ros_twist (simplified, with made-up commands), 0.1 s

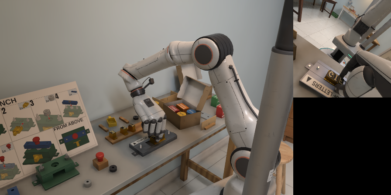R 476 118 45, 1 -1 -100, -98 -22 0, 10, tips 21 44 177, 22 87 179, 9 64 89, -14 60 80, -31 59 73. Base. Camera -329 593 649, 80 -44 -41, -48 -88 0

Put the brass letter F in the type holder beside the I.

twist: {linear: {x: 0.000, y: 0.000, z: 0.000}, angular: {x: 0.00, y: 0.00, z: 0.00}}
gripper: {position: 0.014}
thumb: {thumb_x: 0.006, thumb_y: -0.023, thumb_z: 0.002}
index: {index_x: -0.001, index_y: 0.013, index_z: 0.002}
middle: {middle_x: 0.000, middle_y: 0.000, middle_z: 0.000}
ring: {ring_x: 0.000, ring_y: 0.000, ring_z: 0.000}
little: {little_x: 0.000, little_y: 0.000, little_z: 0.000}
cmd_vel: {linear: {x: 0.000, y: 0.000}, angular: {z: 0.00}}
